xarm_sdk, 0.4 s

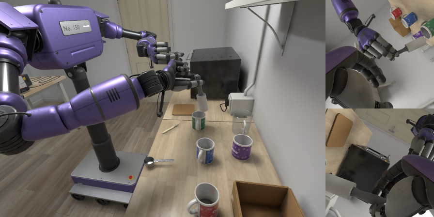R 860 -128 1173, 85 49 -21, -50 86 -2, 18, tips 26 58 217, 41 105 219, 10 99 218, -18 75 98, -39 73 89. L 736 100 1260, 100 0 -1, 0 100 0, 60, tips 26 -39 218, 41 -125 219, 11 -125 219, -17 -70 116, -37 -68 104. Camera 891 -961 1482, -24 84 -48, 97 22 -10
right.set_servo_cartesian([859.6, -127.7, 1173.1, -174.8, 77.6, -144.6])
right.set_gripper_position(89)
right.move_thumb(26.0, 58.1, 216.7)
right.move_index(41.2, 104.7, 218.9)
right.move_middle(10.2, 99.0, 218.3)
right.move_ring(-17.8, 75.3, 97.7)
right.move_little(-39.0, 73.3, 88.8)
left.set_servo_cartesian([735.7, 100.3, 1260.2, -167.6, 89.6, -167.6])
left.set_gripper_position(302)
left.move_thumb(26.4, -38.9, 218.1)
left.move_index(41.4, -124.6, 219.2)
left.move_middle(10.9, -125.0, 219.4)
left.move_ring(-17.2, -70.4, 115.6)
left.move_little(-37.1, -68.3, 104.3)

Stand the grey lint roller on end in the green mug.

right.set_servo_cartesian([862.3, -128.9, 1162.4, -183.2, 69.0, -153.9])
right.set_gripper_position(13)
right.move_thumb(30.8, 79.1, 209.9)
right.move_index(39.3, 92.2, 214.8)
right.move_middle(9.8, 91.2, 214.4)
right.move_ring(-17.4, 75.1, 98.0)
right.move_little(-37.9, 72.5, 89.0)
left.set_servo_cartesian([735.4, 100.2, 1260.4, -167.5, 89.6, -167.6])
left.set_gripper_position(301)
left.move_thumb(26.4, -38.3, 218.1)
left.move_middle(10.9, -125.1, 219.4)
left.move_ring(-17.4, -71.1, 115.0)
left.move_little(-36.8, -68.4, 104.0)
